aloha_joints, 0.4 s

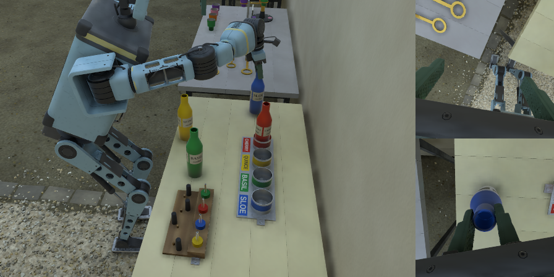R joints 128 -5 -91 48 -92 87 -132, 646 34 198, 21 1 -98, 9 -100 1, 28. L joints 15 135 34 103 135 -92 33, 422 327 379, 0 0 -100, 0 -100 0, 110. Torso joints 373. Base. Camera 347 -1322 945, 5 78 -63, 100 -6 1
[0.270, 2.348, 0.602, 1.800, 2.356, -1.602, 0.581, 1.00, 2.236, -0.081, -1.582, 0.843, -1.606, 1.520, -2.310, 0.26, 0.373, 0.000, 0.000, 0.000]

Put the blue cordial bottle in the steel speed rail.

[0.270, 2.347, 0.601, 1.802, 2.355, -1.600, 0.582, 1.00, 2.309, 0.126, -1.565, 1.220, -1.559, 1.577, -2.093, 0.21, 0.374, 0.000, 0.000, 0.000]
